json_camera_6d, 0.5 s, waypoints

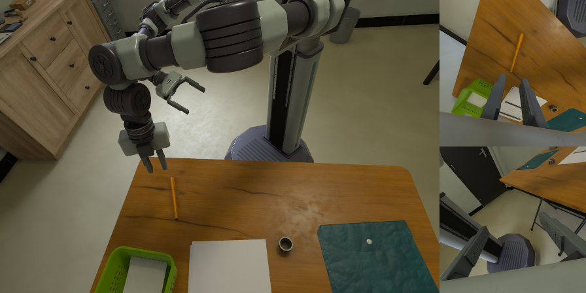R -99 -180 903, 85 52 -6, -51 79 -33, 104. L -170 63 650, 10 72 68, 97 -22 8, 28. Camera 1450, -12 -60 -79
{"right": {"position": [-0.099, -0.180, 0.903], "rotation": [0.124, -0.317, -0.940, -0.507, 0.794, -0.335], "gripper": 0.104}, "left": {"position": [-0.170, 0.063, 0.650], "rotation": [-0.211, -0.656, 0.725, 0.972, -0.219, 0.084], "gripper": 0.028}}

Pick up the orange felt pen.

{"right": {"position": [-0.084, -0.107, 0.999], "rotation": [0.126, -0.316, -0.940, -0.507, 0.794, -0.335], "gripper": 0.104}, "left": {"position": [-0.155, 0.135, 0.746], "rotation": [-0.211, -0.655, 0.725, 0.972, -0.219, 0.084], "gripper": 0.028}}
